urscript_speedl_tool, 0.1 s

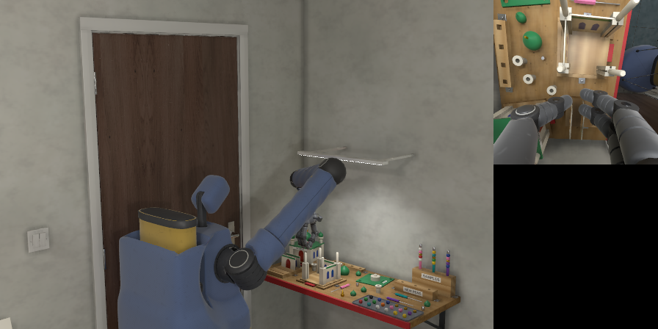R 295 888 3008, -1 100 -2, -73 -2 -69, 11, tips 0 -17 176, 15 17 178, -15 16 179. Base. Camera 1049, 0 16 99, 100 1 0

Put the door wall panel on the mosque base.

speedl(in_tool([-0.186, 0.050, 0.096, 0.00, 0.00, 0.00]), a=5)
rq_move(236)
set_thumb([0.000, 0.000, 0.000])
set_index([0.000, 0.000, 0.000])
set_middle([0.000, 0.000, 0.000])
set_base([0.000, 0.000, 0.00])
